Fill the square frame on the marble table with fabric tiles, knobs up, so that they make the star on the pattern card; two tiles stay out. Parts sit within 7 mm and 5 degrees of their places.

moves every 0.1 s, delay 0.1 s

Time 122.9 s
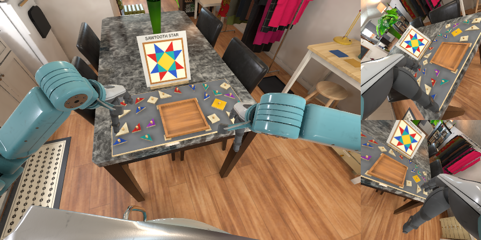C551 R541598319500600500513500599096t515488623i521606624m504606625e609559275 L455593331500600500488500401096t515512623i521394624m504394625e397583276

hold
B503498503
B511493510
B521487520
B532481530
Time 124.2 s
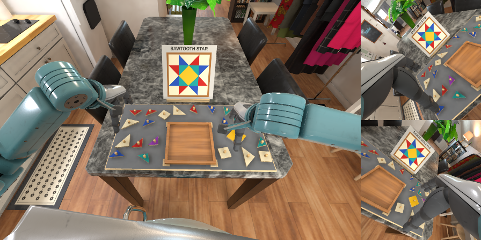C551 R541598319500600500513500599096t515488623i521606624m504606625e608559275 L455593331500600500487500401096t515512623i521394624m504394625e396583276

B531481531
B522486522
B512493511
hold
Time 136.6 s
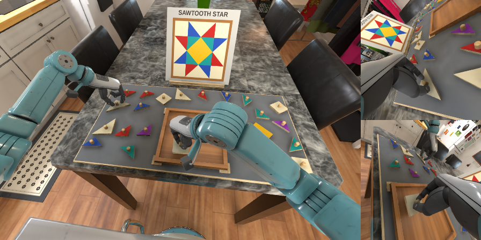C551 R496605311499600501441498581000t515536624i517557625m507545563e571592268 L435614365500600501411500454010t515471624i515435625m506457574e402575287

R480503501
R489502500500501500500
R496501500500501500500
hold
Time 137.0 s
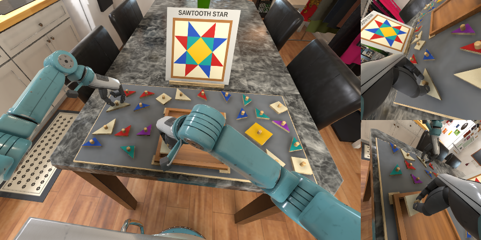C551 R491605312499600502443498582000t515536624i517557625m507545563e566592269 L435614365500600501411500454010t515471624i515435625m506457574e402575287

hold
R500507500500501500500
R499513499499503499500 Lt501500500
R499515499
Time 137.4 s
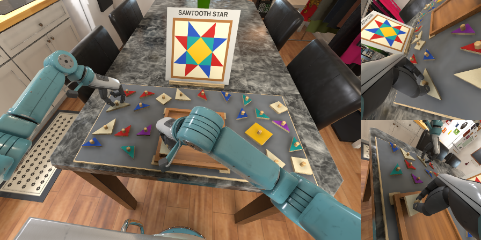C551 R490608311499600501444499583000t515536624i517557625m507545563e565593268 L435614365500600501411500454010t515471624i515435625m506457574e402575287

R500513500
R499510499 Li500498501
R497506498
hold
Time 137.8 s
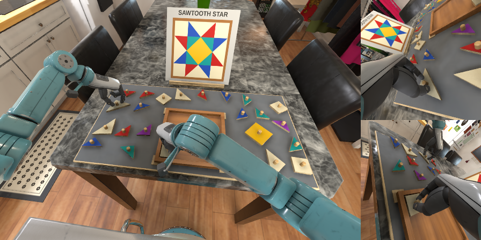C551 R490612311500600501445499584000t515536624i517557625m507545563e565595266 L435614365500600501411500454010t516471624i515435626m506457574e402575287

R499501500
Li500498500
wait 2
Rt501506498i500494498 L500502500t499495500i500505500
Rt500501500i500499500 L500503500
Rt500499500i500501500 Li500505500
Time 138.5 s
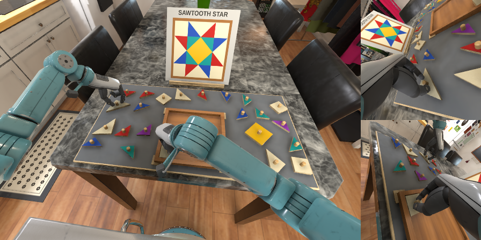C551 R490612311500600501445499584001t515536624i516558625m507545563e565595266 L435614365500600501411500454008t515469624i515436626m506457574e402575287

R500500500t500498500i500502500 L499502499t500501500i501507500
R500495500t500498500i500502500 L499494499t501496499i501505499
R501488500t500497500i500502500 L500484499t501491498i502508497m500500498
R506485500i500502500 L504478498t501485496i502512495m500500497
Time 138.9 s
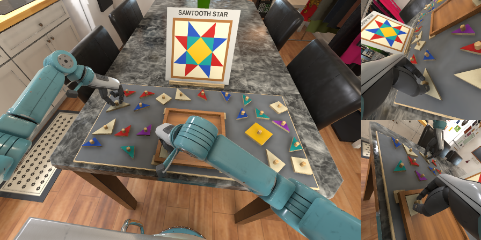C551 R490611310500600501445499584004t515533624i516560625m507545563e565594267 L435612364500600500411500454003t515467624i516443625m506457574e401575287

R513487499500499500500t501497500i500502500m500500502 L509479493500501500500t501487496m500500497
R525492497500498500500t500498500i499502500m500499507 L517487486500504500500m500500497
R536496496500497500500t500498500i499502500m500500506 L525494480499506499500t499503502i499496503m500500503
R547498495500497500500i499502500m500497505 L533497475499507499500t500502501i500497501m500500502
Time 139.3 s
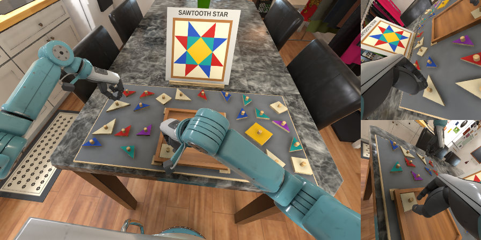C551 R497606310499600501443499582008t515530624i516563625m507544567e573594266 L440605360500600501410500457000t516459622i517448623m506456571e400575286

R553498494500497500500m500498504 L538498472500508499500t500503502i499496502m500500503
R555498493499496499500m500499504 L539499470500508500500
R555499494499496499500 L539499469499508500500
R555499494499496500500 L539499469499508499500
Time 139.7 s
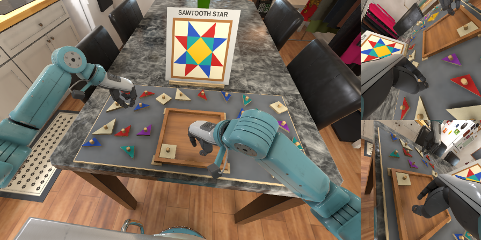C551 R519605307500600501439499579009t515530624i515565625m507542572e594591257 L456604349500600501406500467000t515462625i516443626m506457574e402579284

R556499494500496500500m499501502 L539499470500508499500i500501500
R556500494500496499500 L539500470500508499500
R555500494499496499500 L539500470499509499500e517512500
R555501494499497500500 L539500470499509499500
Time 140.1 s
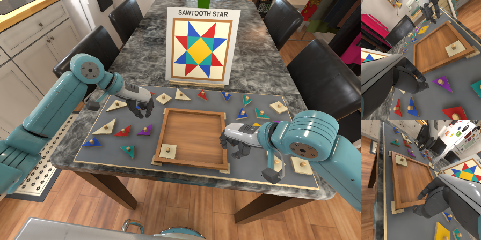C551 R543605305500600501435499576009t515529624i515565625m506543574e614582243 L472604336501600500402501478000t515463625i516444626m506457574e407584283

R556501494500497500500 L539501470500508499500
R556501494500496500500 L539501469500508499500
R555501494499496500500 L539501470500508499500
R555502494499496500500 L539502470500508499500
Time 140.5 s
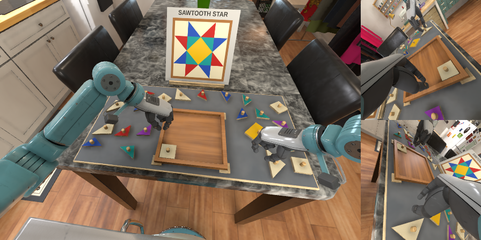C551 R566605302499600501431499572009t515529624i515565625m506543574e628566228 L489604323502600500400502490000t515463625i516444626m506457574e415588284

R554503494499497499500 L538502471500508499500
R549503495500497499500 L534502473500508500500
R541503496500497500500 L529502477500507500500
R530506497500498500500 L521502484
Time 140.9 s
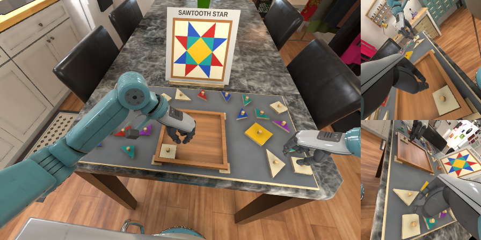C551 R587607300500600500427500568009t515529624i515565625m506543574e634548219 L504605311502600500400502502000t515463625i516444626m506457574e425590285

R519508498 L513502490500502499500
R509506499 L506501495
hold
hold
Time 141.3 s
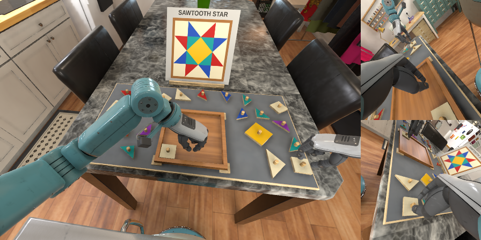C551 R595609299500600500426500568009t515529624i515565625m506543574e634545218 L509605307503600500400503505000t515463625i516444626m506457574e427591284

hold
R500502501500495500500 L491500507500497500500t500504500i500495500
R500505502500491500500 L481501515499493500500t500508500i499491500
R500508501499493500500 L471501522499489501500
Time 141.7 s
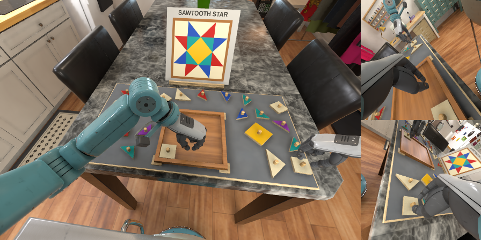C551 R594610300500600500422500563009t515529624i515565625m506543574e634550219 L505605310503600500400503500002t515466625i516440626m506457574e424591284

R500510500499497500500 L465501527499485501500
R500510500 L461500531500483500500e476497492
R500508500 L459499532500483500500e477497492
R500505500 L459499532500483501500t500501500
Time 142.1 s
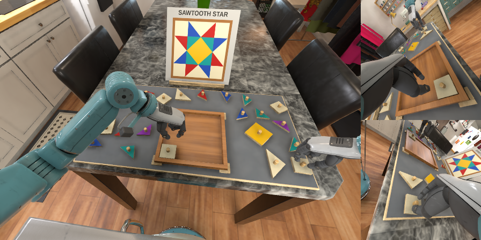C551 R595613300500600499421500561009t515529624i515565625m506543574e633554220 L490605323503600500403503477009t515470625i515436626m507456574e414589281

L459499532500483501500
L458499533500483501500
L458500533500483501500
L459501532500483501500
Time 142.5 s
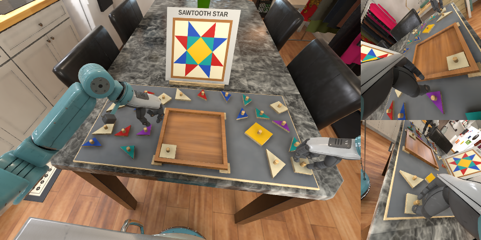C551 R595614300500600499421500561009t515529624i515565625m506543574e633554220 L472605336502600500411501454010t515471625i515436626m507456574e406586279

L459501532500483501500
L459501532500483501500
Ri500500501 L459501533500483501500
L459502533500482501500
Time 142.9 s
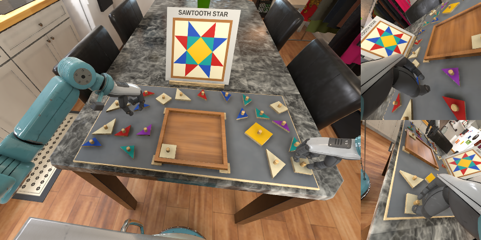C551 R595614300500600499421500561009t515529624i515565625m506543574e633554220 L455606350501600499425500434010t515471625i515436626m507456574e401583279

L460502532501483501500
L463502528501485501500
L468503524500487501500
Ri499501500 L478506517500490501500
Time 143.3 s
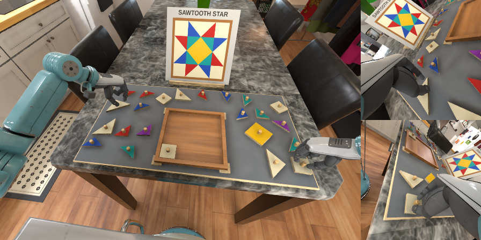C551 R595614300500600499421500561009t515529624i515564626m506543574e633554220 L439607362500600499442500419010t515471625i515436626m507456574e399580280

L487509511501494500500
L494507505
Ri499501499
L500500500500500501500
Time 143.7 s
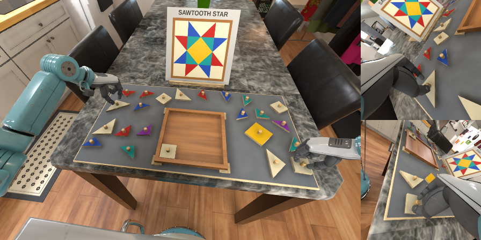C551 R595614300500600499421500561009t515529624i515564626m506543574e633554220 L435609365501600500446500416010t515471625i515436626m507456574e399580280

hold
Ri500501500
L500502500
Rt501505499i501495499m500500499 L498506500
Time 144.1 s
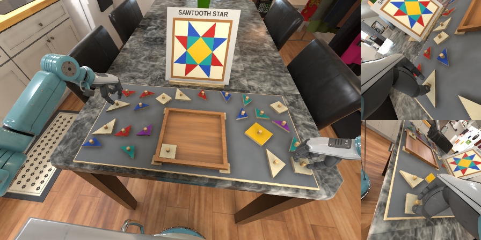C551 R595614300500600499421500561010t515529624i515565625m506543574e633554220 L435609365500600500446500416010t515471625i515436626m507456574e399580280

Rt501510498i501490498m500500497 L498509500500499500500
Rt501512497i502489497 L499509500
Rt499495501i499504501m500500501 L500508500
Rt499492502i499507502 L500507500
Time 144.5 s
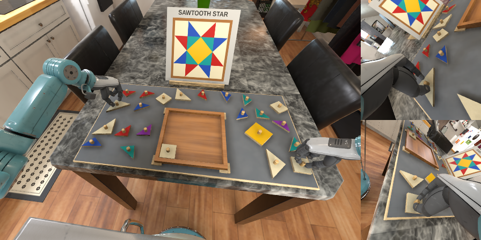C551 R595614300500600499421500561001t516535623i516559624m506543572e633554220 L435613365500600500447500415010t515471625i515436626m507456574e400581279

Rt499491502i498508502 L500504500
Rt500496501i499504501
Ri499503500 Li500499500
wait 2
Rt500501500i500500501 L500503500t500496500i500503500
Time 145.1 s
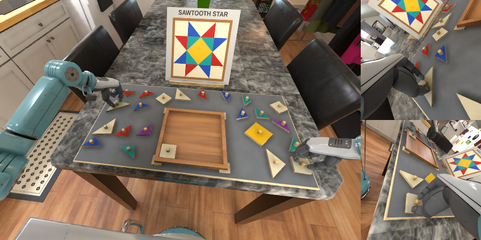C551 R595614300500600499421500561012t515528625i515566625m506544574e633554220 L435613365500600500447500415010t515471625i515436626m507456574e400582279

Ri500499500 Lt500494500i501505500
Li501506500
L499502500i501507500
Ri500499500 L499493499t500496499i500504499
Rt500501500i500499500 L500484499t501491497i501507497m500500498
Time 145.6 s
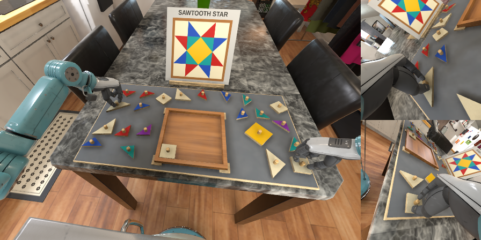C551 R595614300500600499421500561011t515528625i515565625m506544574e633554220 L435613365500600500447500415003t515467625i516441626m507456574e399581279

L505478497500501500500t501487495i502510495m500500497
L511479492500503500500i502511496m500500497
L520486485500505500500i502512496m500500497
L529494478500506500500m500500497
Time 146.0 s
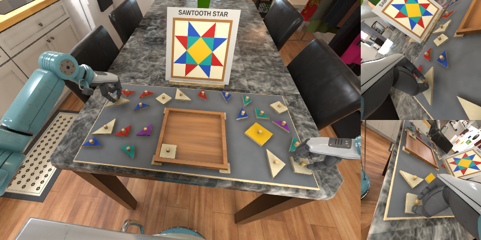C551 R595614300500600499421500561010t515529625i515565626m506544574e633554220 L438605362500600500445500417000t516464624i516442625m507456571e399580280

L537498472500507499500t501489497m500500497
Rt500501499 L542498468500509499500m500500497e508512493
L544498466500510499500e511512495
L544499466500509499500i501511496m500500497
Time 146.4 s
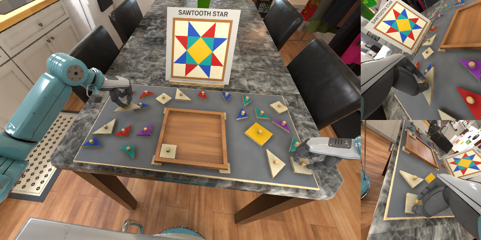C551 R595614300500600499421500561010t515529624i515565626m506544574e633554220 L454604350500600501435501424000t515464624i517443625m507456568e401585277

Rt500499500 L544499466499509499500
L544500466499510500500m500500497
Ri500499499 L544500466500510500500
L544500466500509499500
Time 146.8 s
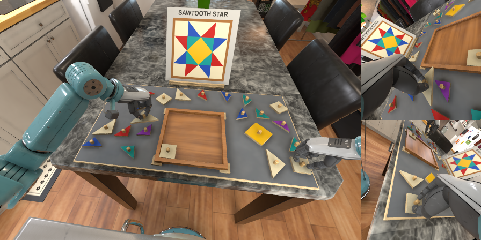C551 R595614300500600499421500561010t515529624i515564625m506544574e633554220 L472604336501600501426501433000t515464624i516443625m507456565e407589277

L544500466500509499500m500499498
Ri500501500 L544501466500509499500
Ri500501501 L544501466500510499500
Rt500500501 L543502466500510499500
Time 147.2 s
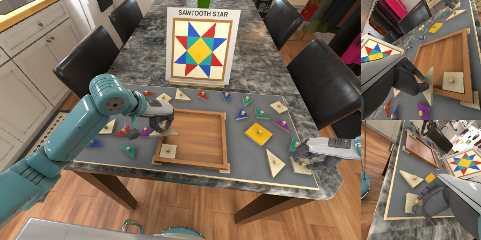C551 R595614300500600499421500561010t515529624i515564625m506544574e633554220 L491604322502600501418502443001t515464624i516443625m507455563e417593278

L539502470500508499500
L533503475500507500500
Ri499501500 L524502482500505500500
L515501488500503499500
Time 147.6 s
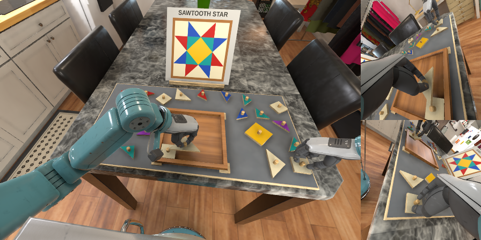C551 R595614300500600499421500561010t515529625i516564625m506544574e633554220 L506605310502600501412502453001t515464624i516443625m507455562e427596279

L507501494
Rt500499499 L502501498500501500500
hold
hold
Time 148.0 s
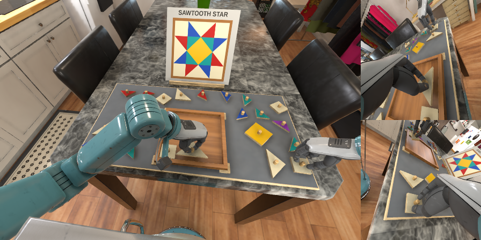C551 R595614300500600499421500561010t515529624i515565625m506544574e633554220 L509605307503600501411503455001t515464624i516443625m507455562e428596278

hold
L500506501
L500513500500499500500
Rt500501501 L500516500
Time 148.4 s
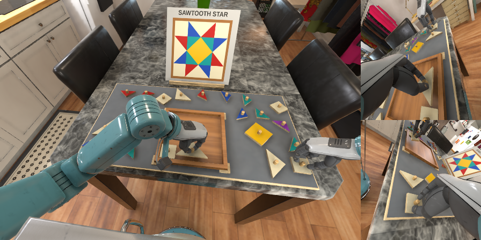C551 R595614300500600499421500561011t515528624i515565625m506544574e633554220 L509608308502600501411503455001t515464624i516443625m507455562e427597277

L500514500
L499510499
L499506497
hold
